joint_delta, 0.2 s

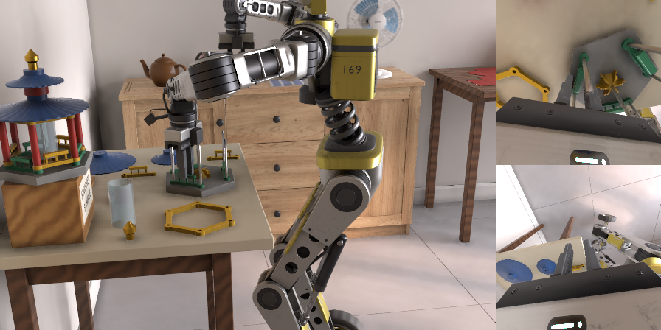R joints 101 69 -83 130 -76 100 -48, 321 -250 1017, 1 0 -100, -94 -35 -1, 22. L joints 93 70 -110 129 79 -76 51, 323 263 857, 0 0 -100, -17 -98 0, 22. Torso joints 388. Base. Camera -168 1593 1358, 23 -92 -33, -97 -23 -2

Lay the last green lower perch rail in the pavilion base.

R498474505503504498485500 L538535531511551453466500 B500500500
